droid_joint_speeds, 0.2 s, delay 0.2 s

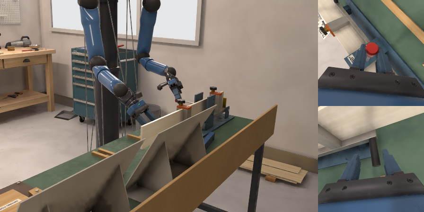R joints 5 16 67 38 -43 141, 677 -176 98, 69 36 -63, 33 -93 -17, 54. L joints 0 -20 108 31 -35 20, 480 149 130, 79 -29 -54, -23 67 -71, 27. Torso joints 842. Base. Camera 1928 -1050 634, -77 57 -28, 58 81 3

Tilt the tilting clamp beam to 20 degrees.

[0.00, 0.03, -0.05, 0.01, 0.01, -0.01, 0.43, 0.01, 0.02, -0.01, -0.01, -0.04, 0.03, 0.82, 0.000, 0.000, 0.000, 0.00]
